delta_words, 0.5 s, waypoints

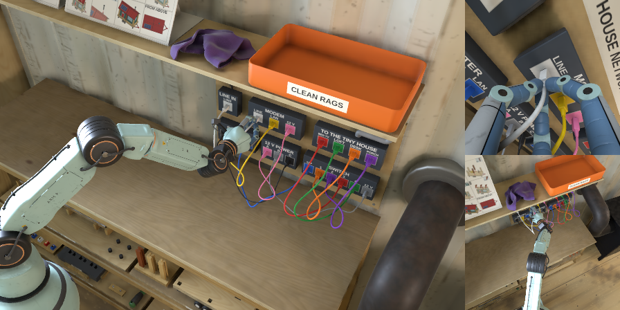R 66 1020 1192, 51 11 85, 78 -49 -40, 2, tips 0 -7 147, 11 6 145, -6 2 147. Base. Camera 1298, 0 70 72, 100 0 0

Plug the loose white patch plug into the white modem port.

R left 14 up 6 near 24 tipaway 0 open 46t500476500i517510502m479514500 B500500500
